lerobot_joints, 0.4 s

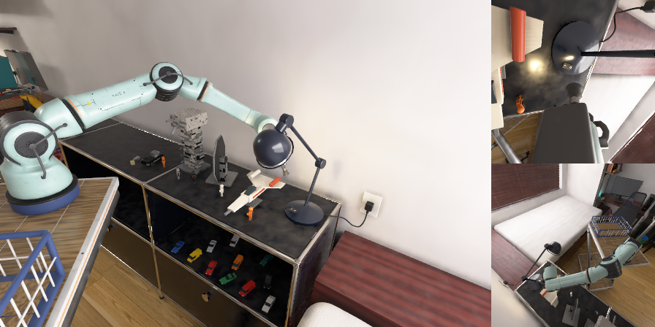R joints 55 72 -40 60 35 36 -75, 377 -824 159, -13 -41 -90, -21 -88 43, 40. Camera -515 -500 695, 87 -16 -47, -17 -99 3
{"j1.pos": 55.2, "j2.pos": 72.5, "j3.pos": -39.9, "j4.pos": 60.3, "j5.pos": 34.9, "j6.pos": 36.1, "j7.pos": -74.7, "grip.pos": 100}

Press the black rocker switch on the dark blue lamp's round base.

{"done": true}
